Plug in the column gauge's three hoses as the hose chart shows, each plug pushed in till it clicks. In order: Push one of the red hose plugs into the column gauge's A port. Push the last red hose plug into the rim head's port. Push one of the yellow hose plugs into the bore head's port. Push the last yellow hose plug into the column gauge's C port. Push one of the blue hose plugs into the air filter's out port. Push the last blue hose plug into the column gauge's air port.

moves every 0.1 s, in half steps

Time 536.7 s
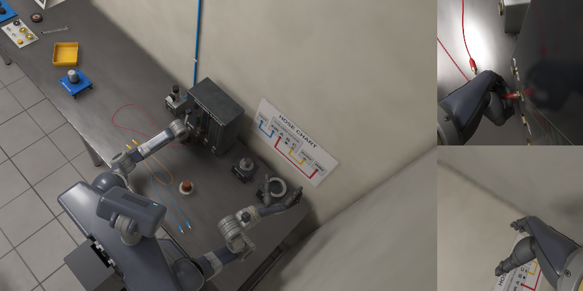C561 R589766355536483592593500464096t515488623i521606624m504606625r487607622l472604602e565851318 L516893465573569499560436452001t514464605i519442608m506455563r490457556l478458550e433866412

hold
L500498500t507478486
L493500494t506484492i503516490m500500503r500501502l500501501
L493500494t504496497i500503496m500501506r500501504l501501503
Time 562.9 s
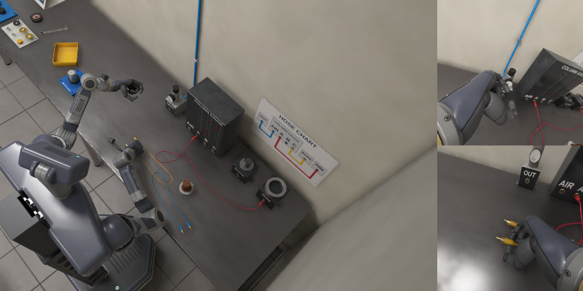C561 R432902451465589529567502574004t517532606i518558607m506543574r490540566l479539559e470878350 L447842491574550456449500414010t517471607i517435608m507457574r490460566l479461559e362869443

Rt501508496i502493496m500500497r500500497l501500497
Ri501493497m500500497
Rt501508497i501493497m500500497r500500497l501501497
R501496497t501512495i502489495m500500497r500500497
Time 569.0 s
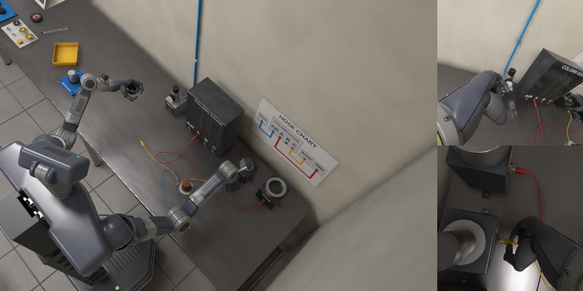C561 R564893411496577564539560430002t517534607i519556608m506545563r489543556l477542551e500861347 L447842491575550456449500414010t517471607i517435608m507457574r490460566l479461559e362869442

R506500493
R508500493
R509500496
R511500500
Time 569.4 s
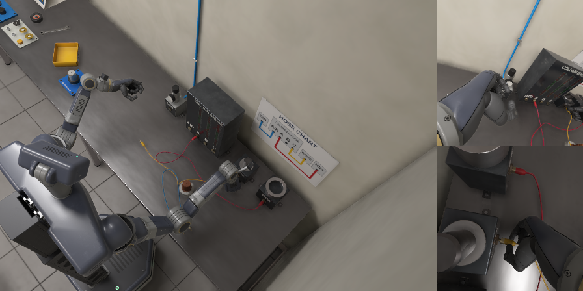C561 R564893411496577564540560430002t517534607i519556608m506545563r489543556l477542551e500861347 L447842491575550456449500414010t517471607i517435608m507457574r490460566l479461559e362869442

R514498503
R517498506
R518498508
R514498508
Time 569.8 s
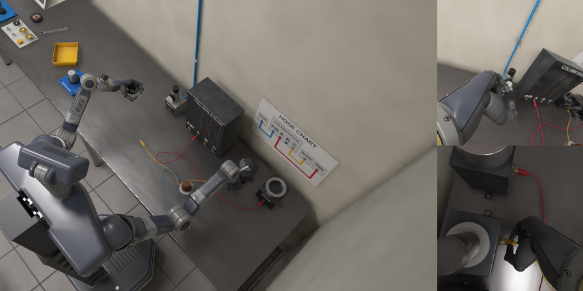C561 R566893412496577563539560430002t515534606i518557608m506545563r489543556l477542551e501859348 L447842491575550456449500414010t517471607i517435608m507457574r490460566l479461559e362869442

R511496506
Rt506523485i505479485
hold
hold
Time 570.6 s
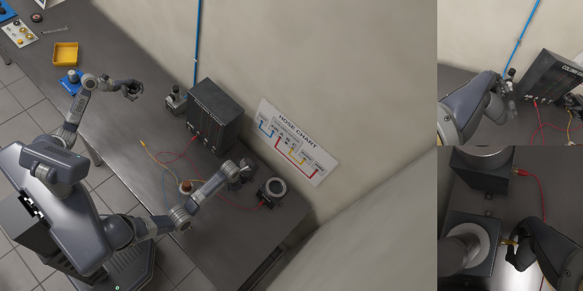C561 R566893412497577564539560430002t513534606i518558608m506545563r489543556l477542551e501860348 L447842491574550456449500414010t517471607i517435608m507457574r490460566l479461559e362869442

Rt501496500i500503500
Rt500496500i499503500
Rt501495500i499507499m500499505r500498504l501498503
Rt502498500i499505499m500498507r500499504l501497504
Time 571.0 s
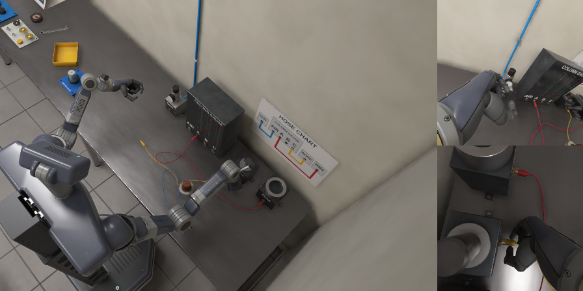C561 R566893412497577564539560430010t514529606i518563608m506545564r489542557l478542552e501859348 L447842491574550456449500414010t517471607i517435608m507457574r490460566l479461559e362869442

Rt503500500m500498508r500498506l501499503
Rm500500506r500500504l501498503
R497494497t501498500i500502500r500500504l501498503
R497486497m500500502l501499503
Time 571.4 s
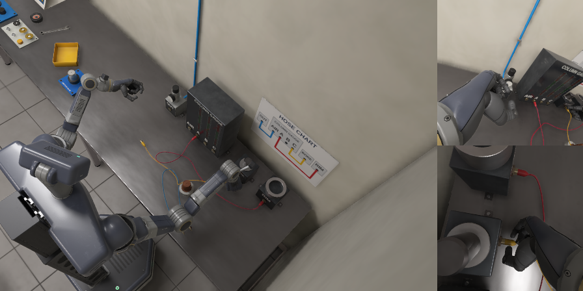C561 R566892412497577564539560430012t517528606i517566608m507544573r490541563l479538557e501859348 L447842491574550456449500414010t517471607i517435608m507457574r490460566l479461559e362869442

R492474497r500500502
R484458498m500500501l500500501
R467450502499498498500r500499501l500500501
R446454510501492497500r500499501
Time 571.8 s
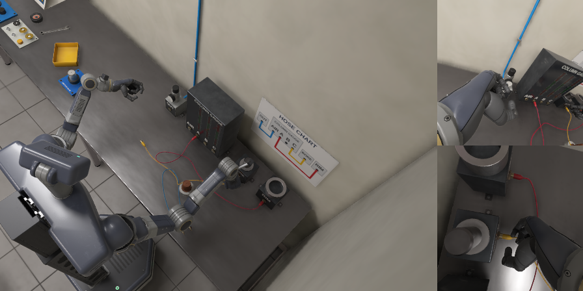C561 R562884412497577564540559430014t517527606i517568608m506543574r490541565l478538559e500859348 L447842491574550456449500414010t517471607i517435608m507457574r490460566l479461559e362869442

R433464515502486493500
R428474519502478489500
R427482522503472486500e479528489
R425486522502472484500
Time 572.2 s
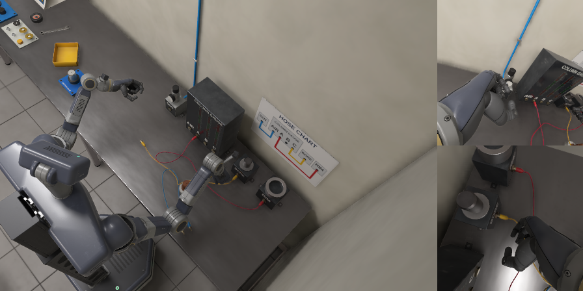C561 R546878416493576564555556438014t517527606i517568608m506544574r490540566l478538559e495865347 L447842491574550456449500414010t517471607i517435608m507457574r490460566l479461559e362869442

R424490520504472483500
R425492522505470485500
R426494524505470485500
R426496524505472485500
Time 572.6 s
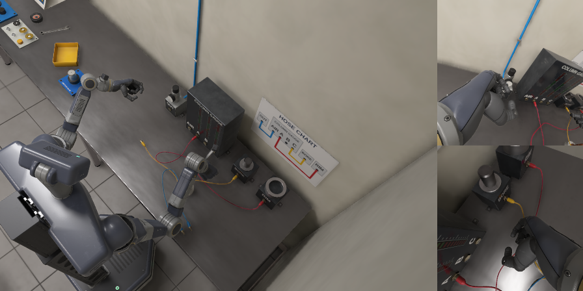C561 R530876422489576564573550454014t517527606i517568608m506544574r490540566l478538559e489872345 L447842491574550456449500414010t517471607i517435608m507457574r490460566l479461559e362869442

R426498524505472485500
R426500526505470485500
R426502526505470485500e483516489
R426502524505470485500
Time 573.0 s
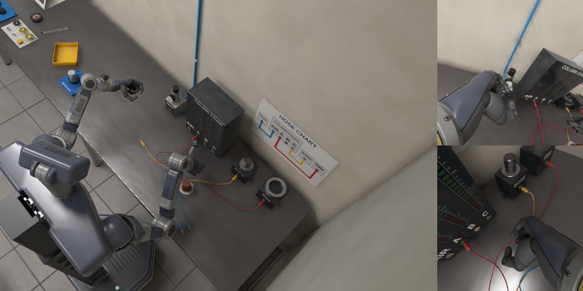C561 R513876428483575564587542474014t517527606i517568608m506544574r490540566l478538559e484876343 L447842491574550456449500414010t517471607i517435608m507457574r490460566l479461559e362869443

R428502525503470486500
R426502526501470487500
R426504526501470487500
R428506525501468487500
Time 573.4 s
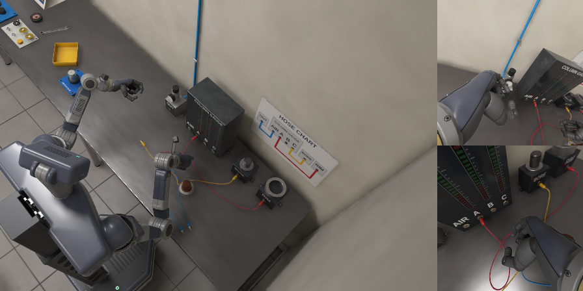C561 R496877434477576560595532495014t517527606i517568608m506544574r490540566l478538559e480878342 L447842491574550456449500414010t517471607i517435608m507457574r490460566l479461559e362869443

R427508528499468487500
R427508528499468487500
R427510528497468486500e500494511
R427512528497468486500e504492516
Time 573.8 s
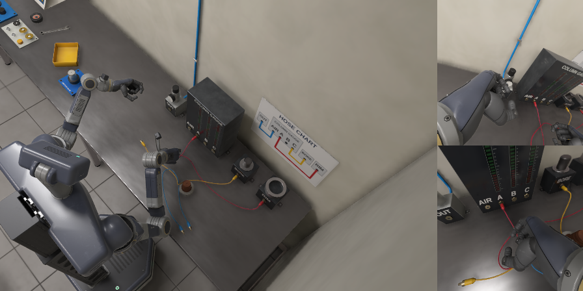C561 R480880440471580553596522519014t517527606i517568608m506544574r490540566l478538559e478878344 L447842491574550456449500414010t517471607i517435608m507457574r490460566l479461559e362869443

R429512527497468486500e500492517
R429514527496468484500e497492520
R430518529498470484500e495492521
R432524528497470486500
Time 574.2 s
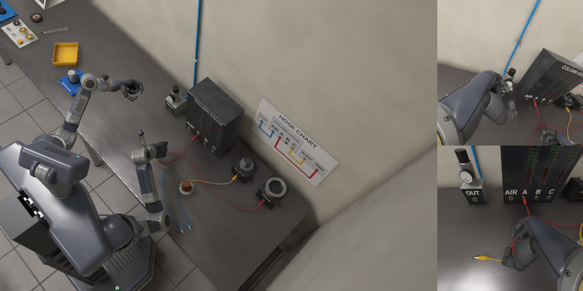C561 R464884447470585543590512541014t517527606i517568608m506544574r490540566l478538559e478876348 L447842491574550456449500414010t517471607i517435608m507457574r490460566l479461559e362869442

R441526525497468486500
R455528522498468484500
R471524513499474487500
R485518506501482491500
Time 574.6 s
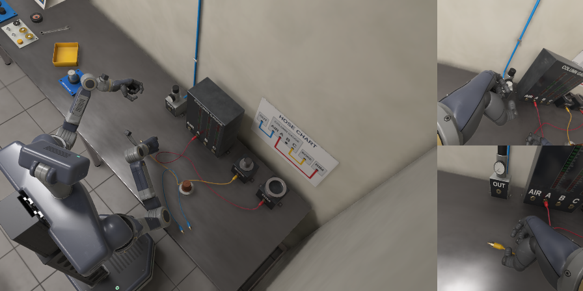C561 R453890452470589534580503560014t517527606i517568608m506544574r490540566l478538559e477875351 L447842491574550456449500414010t517471607i517435608m507457574r490460566l479461559e362869443

R496510500500490496500
R499504498
hold
R499498498
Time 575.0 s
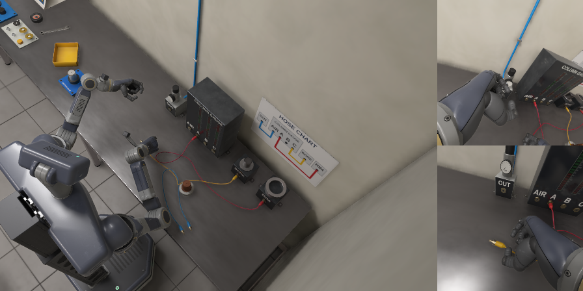C561 R453891452471590533577502564014t517527606i517568608m506544574r490540566l478538559e477875351 L447842491574550456449500414010t517471607i517435608m507457574r490460566l479461559e362869443

hold
hold
R498504501
R493512505
R490520508
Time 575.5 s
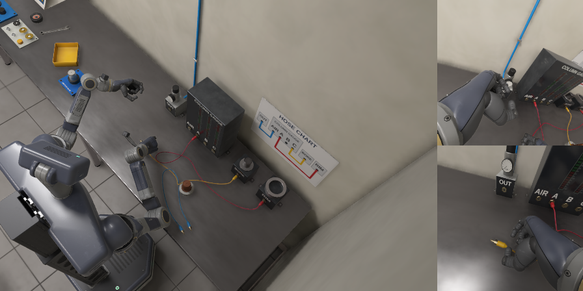C561 R452893453471590533577502564014t517527606i517568608m506544574r490540566l478538559e476875351 L447842491574550456449500414010t517471607i517435608m507457574r490460566l479461559e362869443

R489524511502502499500
R489528511
R491528510
R492524507
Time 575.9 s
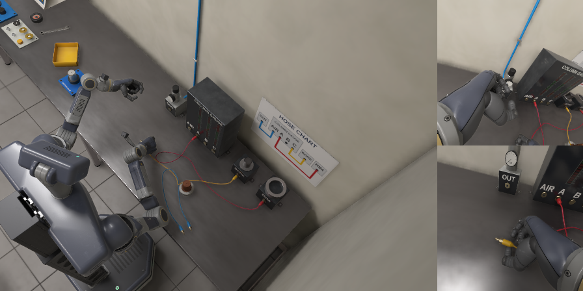C561 R450900456471590534578501563014t517527606i517568608m506544574r490540566l478538559e475876352 L447842491574550456449500414010t517471607i517435608m507457574r490460566l479461559e362869443

R494518502
R498512501
R500506500
R499504498
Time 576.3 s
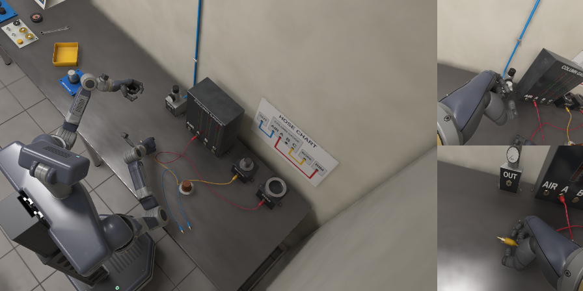C561 R449902457471589534578501563014t517527606i517567607m506544574r490540566l478538559e474876352 L447842491574550456449500414010t517471607i517435608m507457574r490460566l479461559e362869443

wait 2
R499502498t500505500i500496500
hold
Ri500496500
Ri500496501
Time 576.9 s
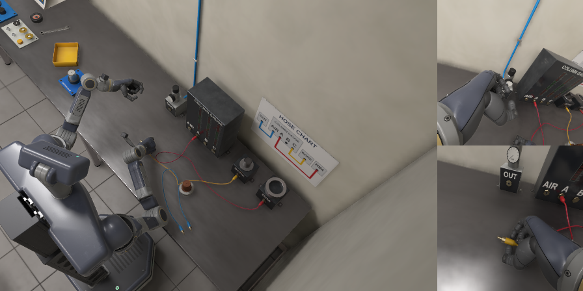C561 R449902457471589534578501563008t518531606i518564607m507544574r490540566l478538559e474876352 L447842491575550456449500414010t517471607i517435608m507457574r490460566l479461559e362869442

Ri500496501
Rt500502501i500496501
Rt500503500i500495500
Rt500503500i501495500
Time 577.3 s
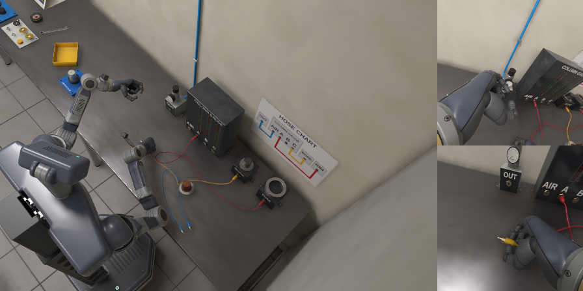C561 R449902457471589534578501563004t517533607i518559608m507544574r490540566l478538559e474876352 L447842491574550456449500414010t517471607i517435608m507457574r490460566l479461559e362869443

Rt500501499i500498499
Rt501504497i501496497m500500497r500501498l501501498
R499500496t501508495i501493495r500500497
R500494496t502515492i503487492m500500497r500500497l501501497e508494503
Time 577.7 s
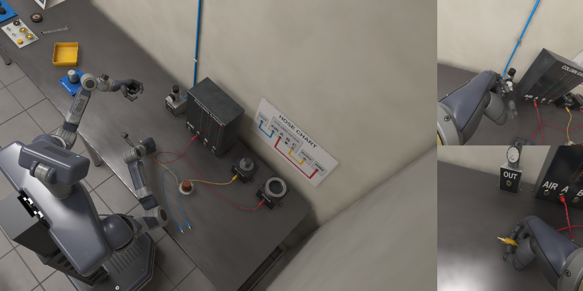C561 R449902457471590534578501563002t518534605i518558607m507544572r490541564l479539557e474876352 L447842491574550456449500414010t517471607i517435608m507457574r490460566l479461559e362869443

R503484497501502502500t502517491i504484490m500500497r500500497
R509470496501506504500t501512494i502488493m500500497r500500497l500500498
R512460493500510506500t501508496i502492496m500500497r500500497l500500498
R524454491502520510500m500500497l500501498
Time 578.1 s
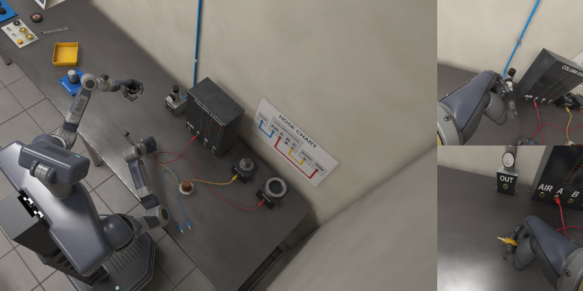C561 R451896456470589535580503560001t518534605i519558607m507544568r490540560l479540554e475875353 L447842491574550456449500414010t517471607i517435608m507457574r490460566l479461559e362869442

R535454486501528515500t501508496m500500497r500501497l500501498
R546460485502532516500m500500497l500501498
R549466483502534516500
R551470483502534516500m500501498r500501498l500501499
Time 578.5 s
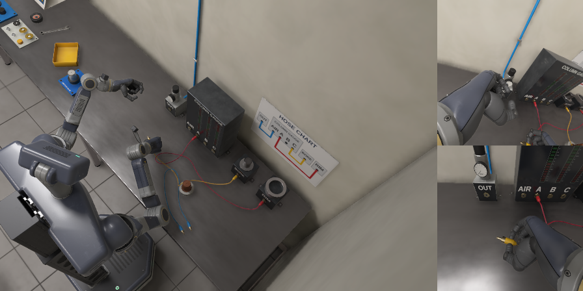C561 R460888454469584544591513539001t518534605i520558607m507544565r490541558l478541552e475875353 L447842491574550456449500414010t517471607i517435608m507457574r490460566l479461559e362869442

R553474482502534516500
R556480483502534516500
R557484482502532516500e511496500
R557486482502532516500e513496499
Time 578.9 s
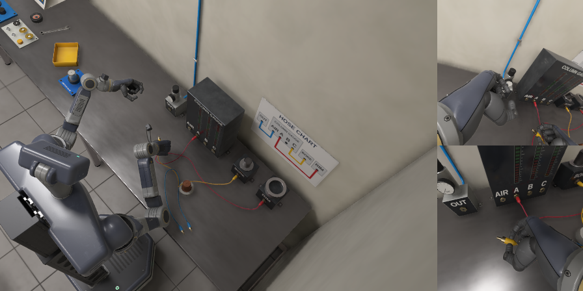C561 R472883451471580553596524516002t518534605i520558607m507545563r490542556l478542551e477874353 L447842491575550456449500414010t517471607i517435608m507457574r490460566l479461559e362869442

R557486482502534516500
R557490480502534516500
R557492480502532516500
R557494482502532516500
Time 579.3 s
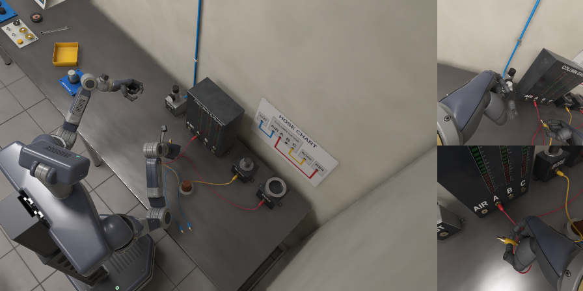C561 R485881447476575561593537492002t518534605i520558607m507545563r490542556l478542551e478874352 L447842491574550456449500414010t517471607i517435608m507457574r490460566l479461559e362869443

R557496482502534516500
R558496484502534516500
R558498484501532515500
R557500482501532515500
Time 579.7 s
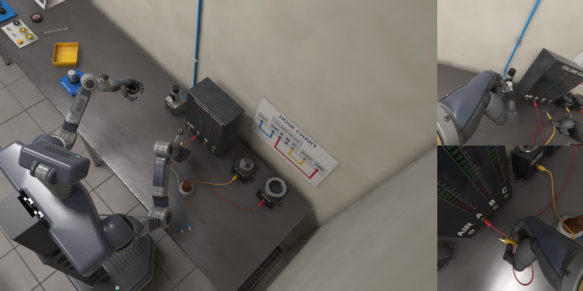C561 R498880445483572567582548470002t518534605i520558607m507545563r490542556l478542551e479873353 L447842491574550456449500414010t517471607i517435608m507457574r490460566l479461559e362869443

R557502482502534516500
R558504484502534516500
R558506484502534516500e517488504
R556510485504534516500
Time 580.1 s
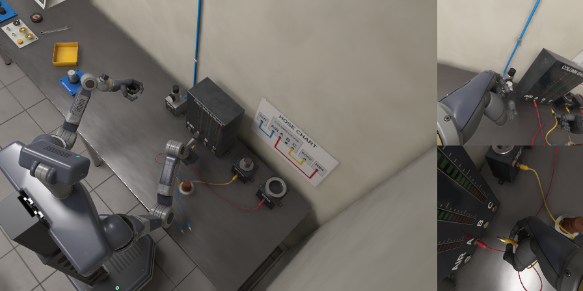C561 R512881442492569571565558451002t518534605i520558607m507545563r490542556l478542551e482871354 L447842491575550456449500414010t517471607i517435608m507457574r490460566l479461559e362869443

R555514487504532516500
R555520487502522512500
R552524491500514506500
R540528493
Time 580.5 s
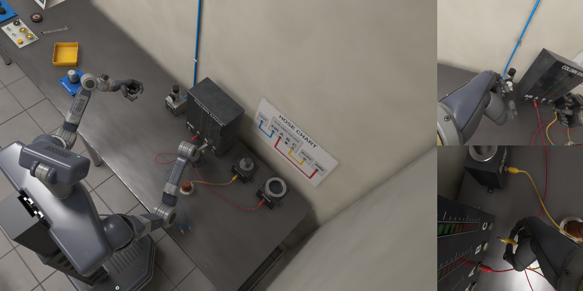C561 R524886440499568573550564442002t518534605i520558607m507545563r490542556l478542551e484869355 L447842491574550456449500414010t517471607i517435608m507457574r490460566l479461559e362869443

R529530497
R516530498
R508524499
R504516499
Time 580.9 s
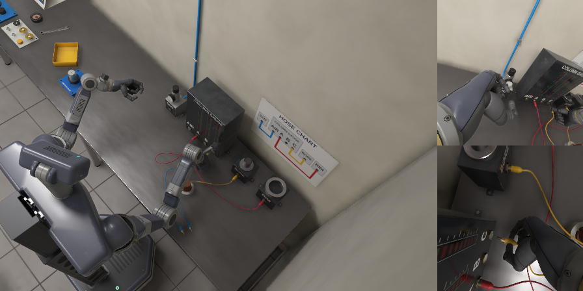C561 R529892440499568573549564441002t518534605i520558607m507545563r490542556l478542551e484870354 L447842491574550456449500414010t517471607i517435608m507457574r490460566l479461559e362869443

R502510499
hold
hold
hold
hold
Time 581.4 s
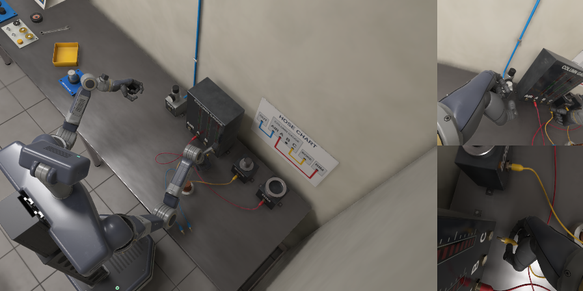C561 R529894440499568573550564441002t518534605i520558607m507545563r490542556l478542551e484870353 L447842491574550456449500414010t517471607i517435608m507457574r490460566l479461559e362869443

R505498502
R512498508500502500500
R512498510
R509498507
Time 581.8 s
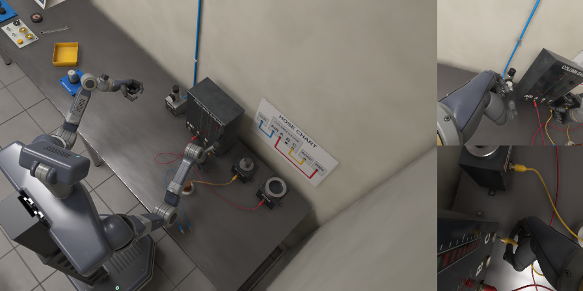C561 R531894442500568573549564441002t518534605i520558607m507545563r490542556l478542551e485869355 L447842491574550456449500414010t517471607i517435608m507457574r490460566l479461559e362869443

R508496505
R510494505
R510496503
R510494503t503509496i501490495r500501499
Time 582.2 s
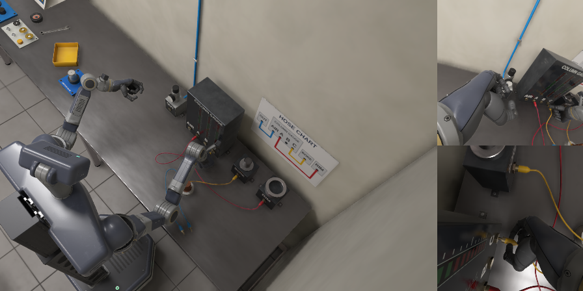C561 R532893443500568573549564440002t518535605i520558607m507545563r490542556l478542551e486867357 L447842491575550456449500414010t517471607i517435608m507457574r490460566l479461559e362869443

Rt503511494i501488493
Rt503513493i502486492
R504498499t503516491i504485490
Rt503518490i504483489
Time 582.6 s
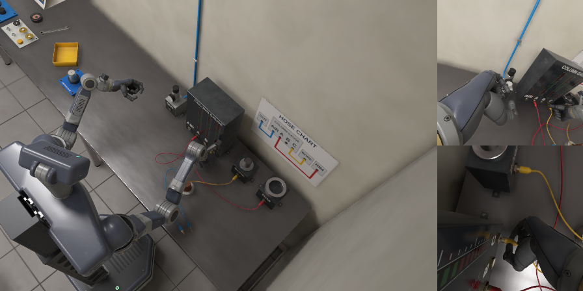C561 R533893444500568573549564441001t518535605i518558607m507545563r490543556l478542551e486866357 L447842491575550456449500414010t517471607i517435608m507457574r490460566l479461559e362869443

Rt503520488i504482487
R506498500
R511498500t503522487i505479486
R513496506
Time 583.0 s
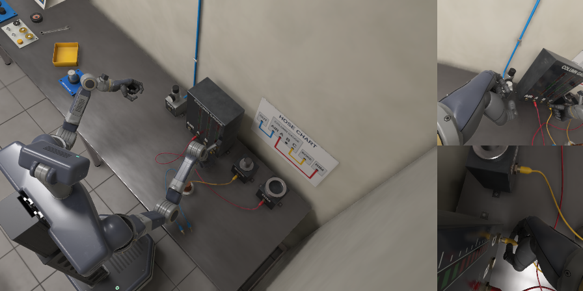C561 R533893444499568573549564441001t518535605i518558607m507545563r490543556l478542551e486866357 L447842491575550456449500414010t517471607i517435608m507457574r490460566l479461559e362869443

R516494509
R514494509
R512494508
R511494506
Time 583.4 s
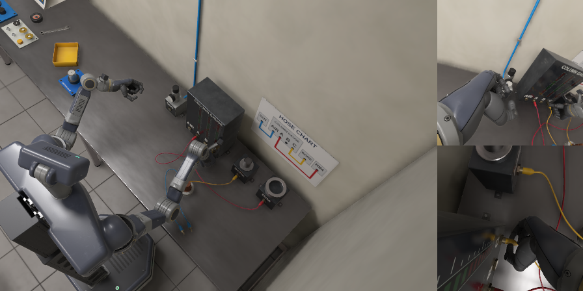C561 R535893445499569573549564440001t516535605i518558607m507545563r490543556l478542551e487865358 L447842491575550456449500414010t517471607i517435608m507457574r490460566l479461559e362869443

hold
hold
R503496501t505517491i504483490
R498498494t502506497i501494497
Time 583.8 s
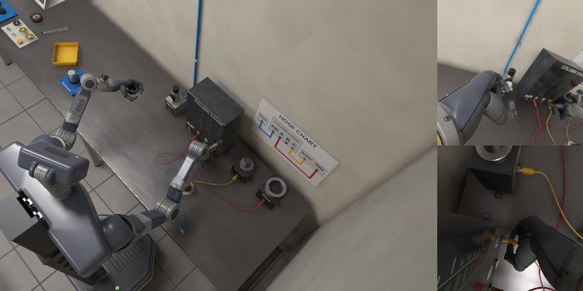C561 R535893445500568573549564440001t516535606i518558608m507545563r490543556l478542551e487865358 L447842491575550456449500414010t517471607i517435608m507457574r490460566l479461559e362869443

R496498495t500499500i500501500
Rt499498500i500502500
Rt500497500i500503500
R499498496t500496500i500503500
